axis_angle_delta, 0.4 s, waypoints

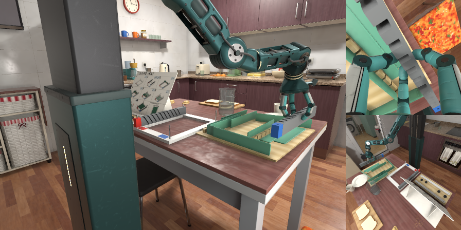R 585 -218 107, 0 -18 -98, -88 -47 8, 25, tips 0 -17 149, 22 13 152, -17 10 151. Base. Camera -252 -448 322, 64 73 -26, 75 -66 -2

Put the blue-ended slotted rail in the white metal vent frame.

position: -4.0 7.6 2.0; rotation: 0.85 0.53 0.02 0.4; gripper: 1.1; thumb: 0.0 1.3 -0.7; index: -3.1 -1.6 -1.9; middle: 2.5 -1.2 -1.7
base: 0.0 0.0 0.1
